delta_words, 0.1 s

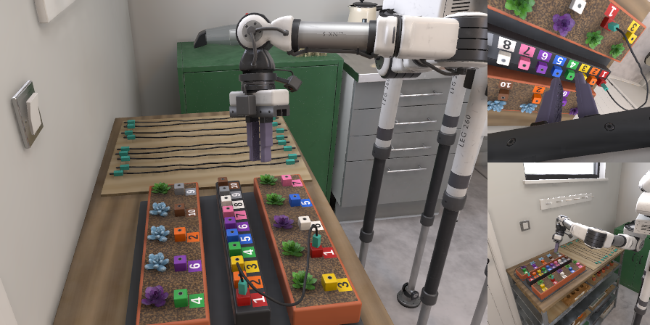R 27 396 744, 3 94 -35, 72 -26 -64, 18. Base. Camera 609, -1 48 87, 100 1 0

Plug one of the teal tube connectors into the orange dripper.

R right 6 down 1 away 55 tipaway 6 cw 4 tipright 7 B500500500
